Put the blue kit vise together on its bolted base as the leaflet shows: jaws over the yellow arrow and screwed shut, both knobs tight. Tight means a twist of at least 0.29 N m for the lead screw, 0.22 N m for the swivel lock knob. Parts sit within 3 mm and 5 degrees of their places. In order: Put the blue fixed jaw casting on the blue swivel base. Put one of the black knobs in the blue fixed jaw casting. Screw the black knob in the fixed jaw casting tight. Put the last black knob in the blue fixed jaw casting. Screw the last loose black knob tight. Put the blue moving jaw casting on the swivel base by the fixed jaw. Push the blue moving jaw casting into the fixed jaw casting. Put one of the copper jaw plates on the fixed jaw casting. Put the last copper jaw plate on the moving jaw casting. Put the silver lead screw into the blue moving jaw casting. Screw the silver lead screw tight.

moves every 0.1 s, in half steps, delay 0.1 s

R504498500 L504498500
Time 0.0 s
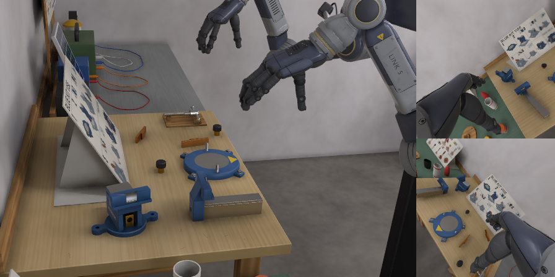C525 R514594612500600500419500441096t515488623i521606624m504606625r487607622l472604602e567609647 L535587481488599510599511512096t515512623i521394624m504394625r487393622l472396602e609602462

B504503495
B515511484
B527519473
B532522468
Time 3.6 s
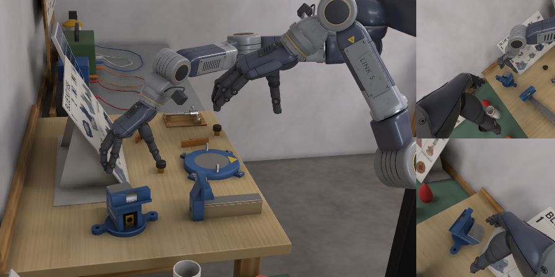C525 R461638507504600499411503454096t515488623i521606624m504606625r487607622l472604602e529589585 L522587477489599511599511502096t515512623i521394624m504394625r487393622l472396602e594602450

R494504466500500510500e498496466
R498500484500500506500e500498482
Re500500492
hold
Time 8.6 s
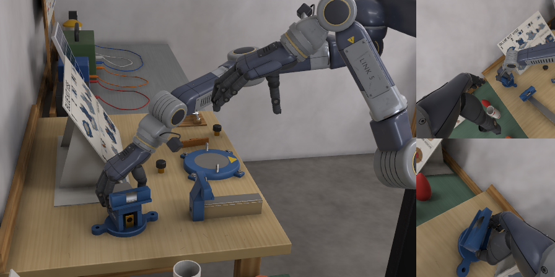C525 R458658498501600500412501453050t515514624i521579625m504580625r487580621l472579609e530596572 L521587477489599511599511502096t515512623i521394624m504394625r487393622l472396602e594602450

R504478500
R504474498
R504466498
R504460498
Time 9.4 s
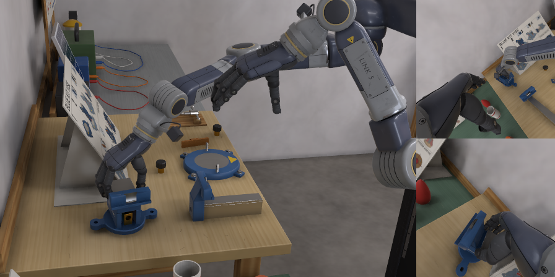C525 R457649498500600500411500454045t516517624i520574625m504580625r487579621l473576609e529592574 L521587477489599511599511502096t515512623i521394624m504394625r487393622l472396602e594602450

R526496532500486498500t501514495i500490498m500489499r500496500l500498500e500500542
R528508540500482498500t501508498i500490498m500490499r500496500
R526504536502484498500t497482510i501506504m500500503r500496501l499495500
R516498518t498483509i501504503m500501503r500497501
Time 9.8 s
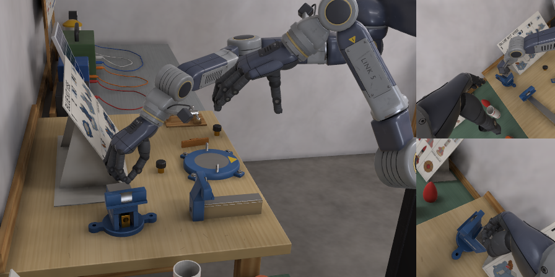C525 R462644504499600499417499445000t517551615i520558622m504562622r488572621l473574609e529591584 L522587477489599511599511502096t515512623i521394624m504394625r487393622l472396602e594602450

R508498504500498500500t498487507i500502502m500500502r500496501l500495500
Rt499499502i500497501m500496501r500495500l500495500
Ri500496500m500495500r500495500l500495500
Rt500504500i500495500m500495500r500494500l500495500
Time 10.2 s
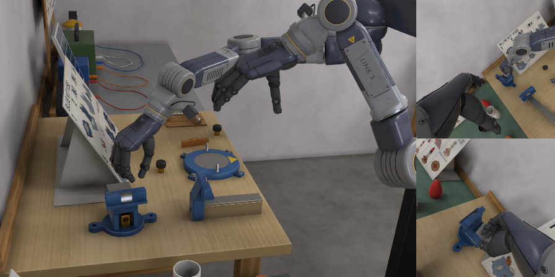C525 R464644507499600500419499442011t515536624i521561625m504561625r488567622l473568609e529591588 L522587477489599511599511502096t515512623i521394624m504394625r487393622l472396602e594602450

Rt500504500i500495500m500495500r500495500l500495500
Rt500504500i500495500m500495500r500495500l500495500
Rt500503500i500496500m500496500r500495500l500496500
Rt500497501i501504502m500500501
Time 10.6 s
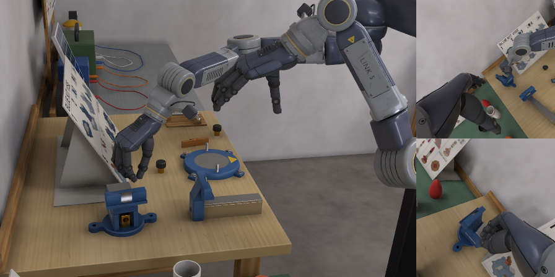C525 R463644507500600500419500442000t515540624i521555626m504555625r488561622l472561609e529591588 L522587477489599511599511502096t515512623i521394624m504394625r487393622l472396602e594602450

Rt499481503i501520503m500514503r501489493l501495498
Rt500463502i502535502m500529504r502480475l506484488
Rt501457499i501538499m501539501r503481455l508477468
Rt501466497m502535498r501493455l505485457
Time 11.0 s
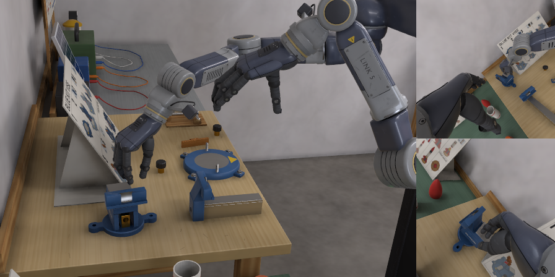C525 R463644507500600500419500442031t514524627i522573629m504567629r489547612l475553606e529591588 L522587477489599511599511502096t515512623i521394624m504394625r487393622l472396602e594602450

Rt500479496i501519496r500503472l500497466
Rm501513497l499504484
Rr500501497l500502495
R502496498
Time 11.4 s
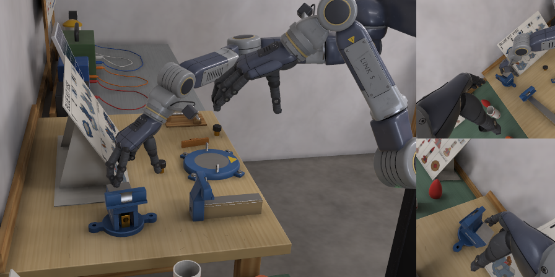C525 R463644507500600500419500442096t515489624i523603625m506602626r490540568l479539562e529591588 L522587477489599511599511502096t515512623i521394624m504394625r487393622l472396602e594602450

R498488492498506502500
R490480486498514504500l500500499
R484480480498518504500
R482486474498522502500
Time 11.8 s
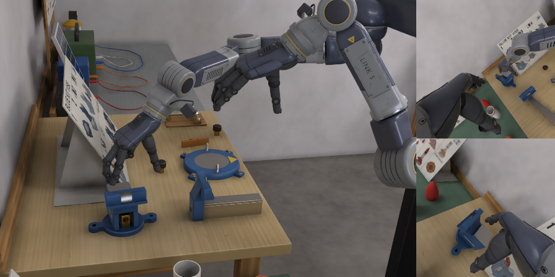C525 R462642505498600499416498446096t515488623i524604625m506606625r490540567l479539560e529590586 L522587477489599511599511502096t515512623i521394624m504394625r487393622l472396602e594602450

R482496474500522500500
R484504478502518498500
R488506484502514498500
R492506488502512498500
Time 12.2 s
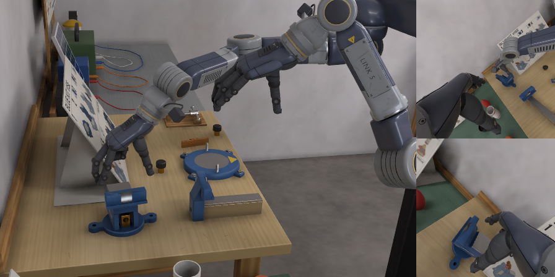C525 R457641500499600499408498460096t515488623i524604625m506606625r490540566l479539560e528588576 L522587477489599511599511502096t515512623i521394624m504394625r487393622l472396602e594602450

R496502494
hold
R502498500500500500500
hold
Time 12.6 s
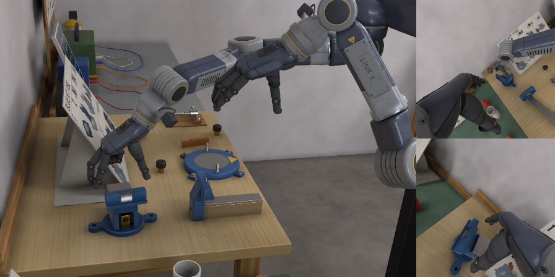C525 R456642498500600500406500465096t515488623i524604625m506606625r490540566l479539560e529588571 L522587477489599511599511502096t515512623i521394624m504394625r487393622l472396602e594602450

R504498500
hold
R504500500t500507502i500497501m500497500
R506514500t500509502i500495501m500495500
R506530500t500508501i500496500
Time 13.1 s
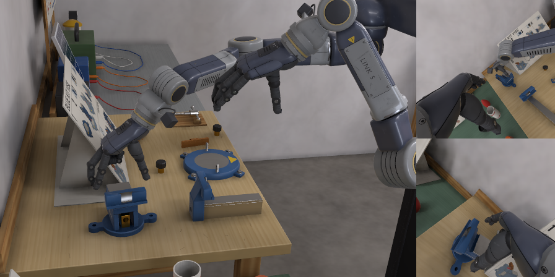C525 R456643498500600500406500465096t515491624i524602625m506604625r490540566l479539560e529588571 L522587477489599511599511502096t515512623i521394624m504394625r487393622l472396602e594602450

R506538500m500495500
R504540500t500502500m500495500
R504538500t500503500m500495500e504514490
R504534500t500504500i500508498m500495500
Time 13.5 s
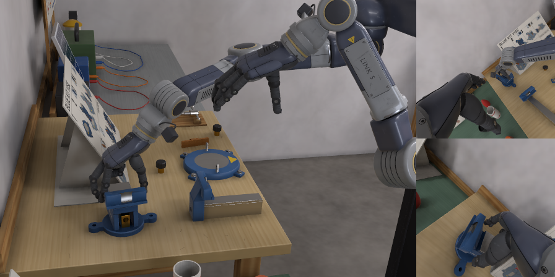C525 R456652498500600500406500465084t515498625i523595627m506598625r490540566l479539560e529593570 L522587477489599511599511502096t515512623i521394624m504394625r487393622l472396602e594602450

R504526502m500495500
R504520502t500503500m500495500
R502512502t500503500m500495500
Rt500503500m500495500
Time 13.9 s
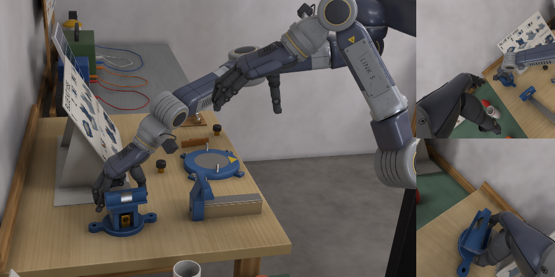C525 R456657498500600500406500465081t515502625i523603625m506592625r490540566l479539560e530595569 L522587477489599511599511502096t515512623i521394624m504394625r487393622l472396602e594602450

Rt500503500m500495500
Rt500503500m500495500
Rt500503500m501495500
Rt500503500m501495500
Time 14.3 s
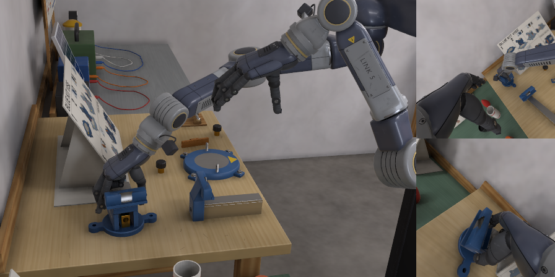C525 R456658498500600500406500465074t515506625i523603625m506586625r490540566l479539560e530595569 L522587477489599511599511502096t515512623i521394624m504394625r487393622l472396602e594602450

Rt500503500m500495500
Rt500503500m500495500
Rt500503500m500495500
Rt500503500m500500499
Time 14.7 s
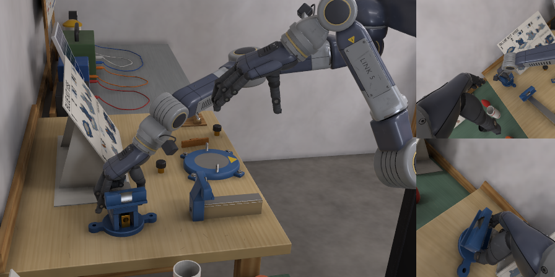C525 R456658498500600500406500465068t515509625i523603625m506581626r490540566l479539560e530595569 L522587477489599511599511502096t515512623i521394624m504394625r487393622l472396602e594602450

Rm500501500
Rt500503500
hold
Rt500503500
hold
Rt500504499i500498500m500497499r500500499
Rt501519497i500490502m500489497r500500497l500500498
Rt502532492i499483503m499483495l501500497
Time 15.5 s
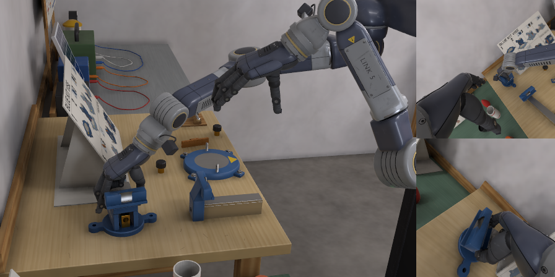C525 R456658498500600500406500465065t515513625i523603625m507582626r490540566l479539560e530595569 L522587477489599511599511502096t515512623i521394624m504394625r487393622l472396602e594602450

Rt503536490i499483503m499481495r500500497
Rt503537490i499487502m499479495r500500497l501501497
Ri500491500m499477494r500500497
Ri500494499m499476493r500500497l500500498
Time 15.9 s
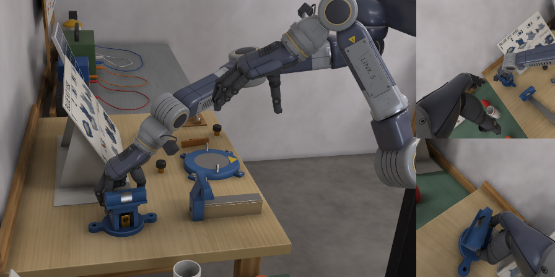C525 R457658498500600500406500465051t515517624i522584629m506582625r490540563l479540557e530596569 L522587477489599511599511502096t515512623i521394624m504394625r487393622l472396602e594602450

Rt503536489r500500497l500500498
Ri500496500l500500498
Rr500501497l500501498
hold
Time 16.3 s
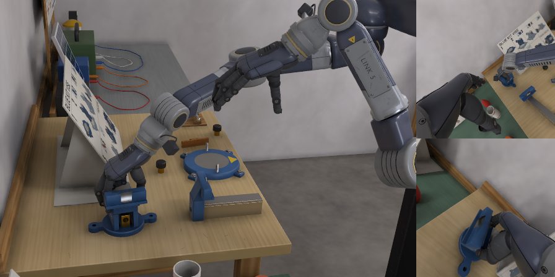C525 R457658498500600500406500465050t515517624i522583628m506581625r490540559l479540554e530596569 L522587477489599511599511502096t515512623i521394624m504394625r487393622l472396602e594602450

Rl500501498
hold
Rr500501499
R502498500500500500500
hold
Rr499502499
hold
R502498500500500500500
hold
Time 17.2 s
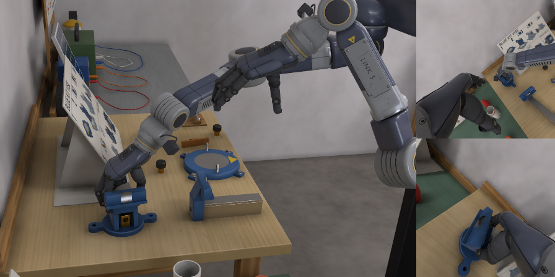C525 R457658498500600500407500464050t515517624i523583628m505582625r490543556l478541551e530596569 L522587477489599511599511502096t515512623i521394624m504394625r487393622l472396602e594602450

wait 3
Rt501519497i500498500m500487498
Rt501500500i500499500m500499500
Rt500499500i500502500m500501500
Rt500498500i500502501m500502500
Ri500503501m500502500
Ri500499500
Ri501515497m501500500r500497510l501498508
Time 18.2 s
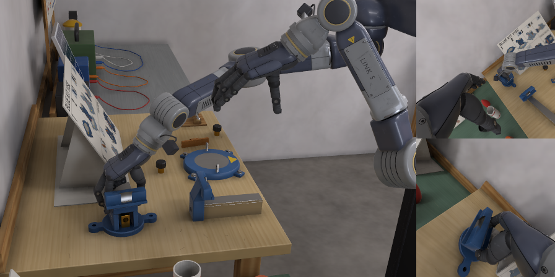C525 R457658498500600500407500464057t515514624i523587629m506584625r490543556l478541551e530596569 L522587477489599511599511502096t515512623i521394624m504394625r487393622l472396602e594602450

Rt500509499i501513497m501496499r500497509
Rt501518498i501508499m500491499r500499505l501499504
R504498502t502526495i500494501m500488498r500501498l500500498
Rt501521496i500494501m500489498r500500497
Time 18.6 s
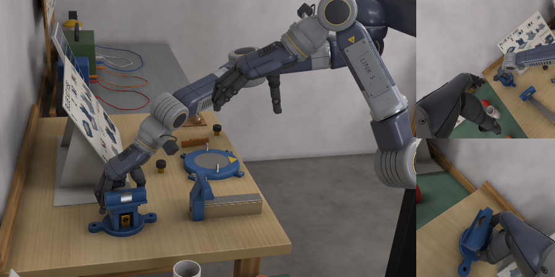C525 R457658498501600500407501464059t515516624i524598627m506583625r490540564l479539558e530596569 L522587477489599511599511502096t515512623i521394624m504394625r487393622l472396602e594602450

Rt502528493i499491502m500484497r500500497l501500498
Rt503533490i499491501m499480495r500500497l501501498
Rt503536489i499490501m499478495l501501498
Rt503536488i500492500m499477494r500501497l500500498
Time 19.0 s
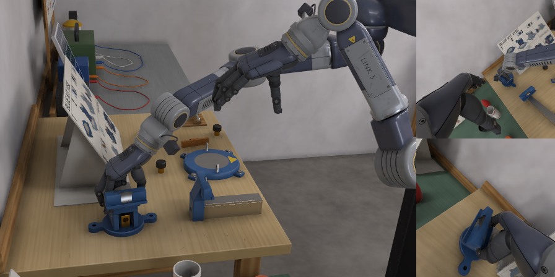C525 R457658498500600500407501464052t515518624i523588629m507583625r490541560l479540555e530596570 L522587477489599511599511502096t515512623i521394624m504394625r487393622l472396602e594602450

Ri500494500l500500498
Rt503536488i500495500r500501498
Ri500496500l500501498
hold
Rr500501499l500501499
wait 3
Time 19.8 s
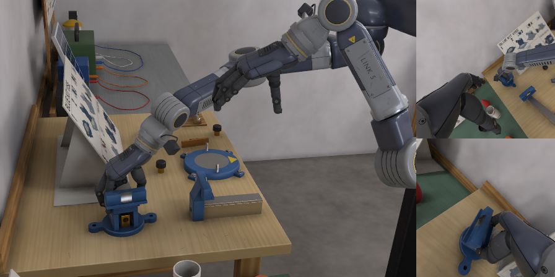C525 R457658498501600500407501464050t515519624i523585628m506584625r490542556l478541551e530596570 L522587477489599511599511502096t515512623i521394624m504394625r487393622l472396602e594602450

hold
Ri499498499
Ri499495500
Rm499476494
Ri499496500
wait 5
R498492500
R496488500500504502500
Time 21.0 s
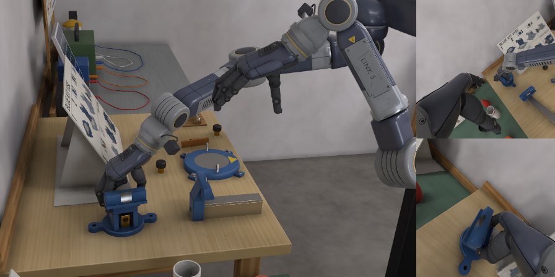C525 R457658498501600500407501464050t515519624i522585628m506584625r490542556l478541551e530596570 L522587477489599511599511502096t515512623i521394624m504394625r487393622l472396602e594602450

R494484500
R498482500
R500482500
hold
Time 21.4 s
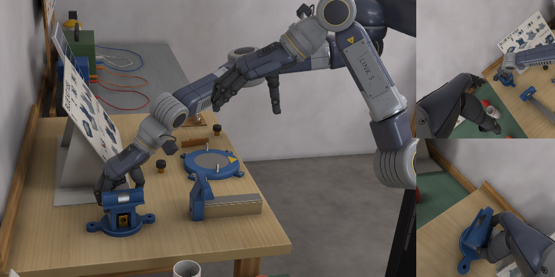C525 R456658498500600501406501465050t516520624i521586628m506584626r490542556l478541551e530595569 L521587477489599511599511502096t515512623i521394624m504394625r487393622l472396602e594602450

hold
hold
hold
Ri500507499
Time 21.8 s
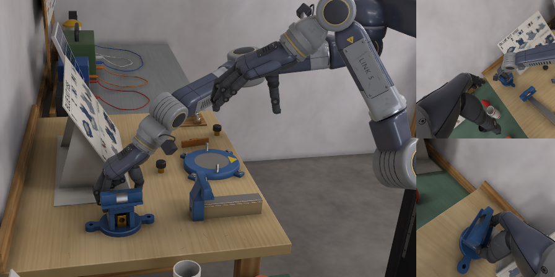C525 R456658498500600500406500465050t517520624i521587628m505585626r490542556l478541551e530595570 L521587477489599511599511502096t515512623i521394624m504394625r487393622l472396602e594602450

Ri500508499
Ri500508499
Rt501532489i500503500m500473492
Rt500531489i500499501
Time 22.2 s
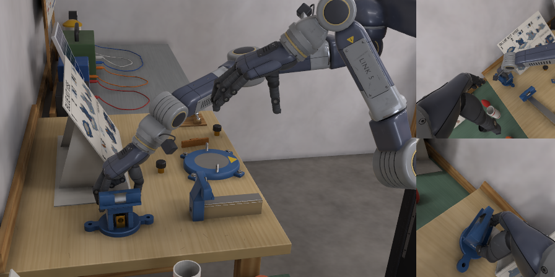C525 R456657498500600500406500465053t518522624i521595627m505586627r490542556l478541551e530595570 L521587477489599511599511502096t515512623i521394624m504394625r487393622l472396602e594602450

Ri500497501
hold
R506486500i500497500
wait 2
Rt496514500i500498500
Rt496516500i500484501
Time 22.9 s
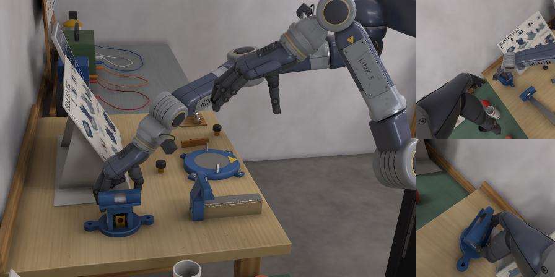C525 R456657498500600500406500465052t518523624i521592627m504586627r490542556l478541551e530595570 L521587477489599511599511502096t515512623i521394624m504394625r487393622l472396602e594602450

Ri501484501
Rt497521498m501477493
Ri500494500m501480494
hold
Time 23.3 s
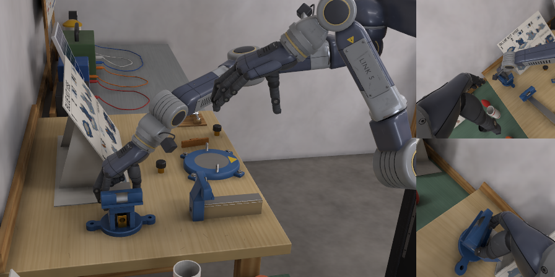C525 R456656498500600500406500465051t517516627i522583628m504580626r490542556l478541551e530595569 L521587477489599511599511502096t515512623i521394624m504394625r487393622l472396602e594602450

Rt498522498m500481494
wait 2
Rt499511500i500497500m500490498
Rt500500499i501500500m501500500
Rt500499500i500501500m500501500
R506496502500500500500t500498500i500500501m500502500
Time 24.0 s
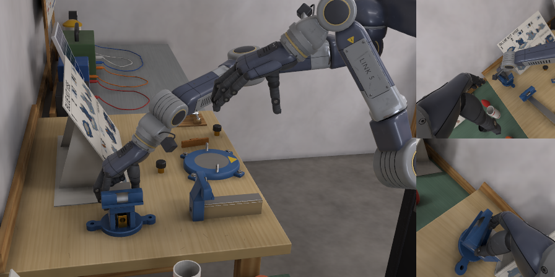C525 R456656498500600500406500465053t517515628i522584628m504582626r490542556l478541551e530595569 L521587477489599511599511502096t515512623i521394624m504394625r487393622l472396602e594602450

Rt500497500i500503500m500503499
Rt500491499i500507499m500510499r500499502l500499501
Rt499483498i501514497m501521499r500497503l501497503
Rt499481497i501515497m501519500r500498506l501498505
